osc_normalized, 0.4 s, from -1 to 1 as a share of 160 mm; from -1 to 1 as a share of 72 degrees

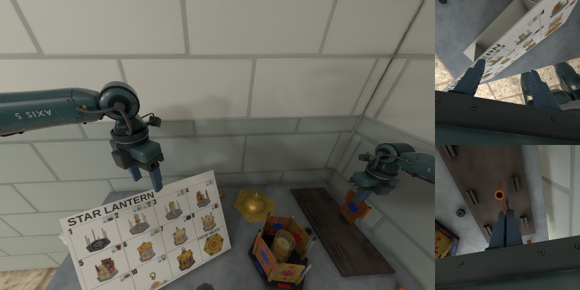R 445 -547 158, 0 0 -100, -6 -100 0, 1. L 414 158 333, 0 1 -100, -52 -85 -1, 68. Base. Camera 119 -6 620, 85 -6 -53, -7 -100 0

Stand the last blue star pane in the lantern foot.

[-0.253, 0.463, 0.248, -0.002, 0.000, -0.138, 1.00, 0.000, 0.000, 0.000, 0.000, 0.000, 0.000, -0.24, 0.000, 0.000, 0.000]
